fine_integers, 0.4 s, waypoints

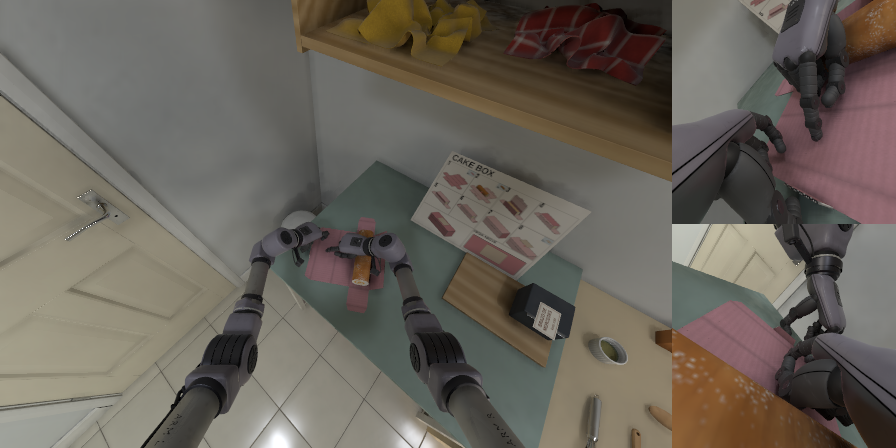R 603 -30 -6, 19 19 -96, 29 92 24, 0, tips 32 78 94, 27 111 121, 5 40 64, -11 37 59, -27 36 55. L 645 84 6, 19 0 -98, -64 76 -12, 33, tips 15 -13 111, 24 -79 112, 5 -44 74, -11 -40 66, -27 -38 60. Base. Head 0 57. Camera 230 0 787, 54 0 -84, 0 -100 0
60314,-2996,-608,4767,29287,3354,0,3244,7797,9412,2656,11122,12107,500,4040,6396,-1120,3725,5875,-2688,3637,5465,64470,8370,624,-10216,27842,-1009,3336,1497,-1315,11082,2382,-7945,11209,500,-4356,7411,-1134,-4046,6586,-2705,-3766,5958,0,0,0,-10,9993

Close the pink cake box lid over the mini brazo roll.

59802,-3039,-1811,4727,29435,2713,0,3279,7815,9458,2455,8997,12689,500,3984,6463,-1099,3729,5866,-2693,3572,5511,64095,6913,584,-10214,27849,-1013,3359,1504,-1265,11077,2398,-7960,11213,500,-4354,7383,-1138,-4045,6596,-2709,-3765,5967,2,-5,-1,-19,10006
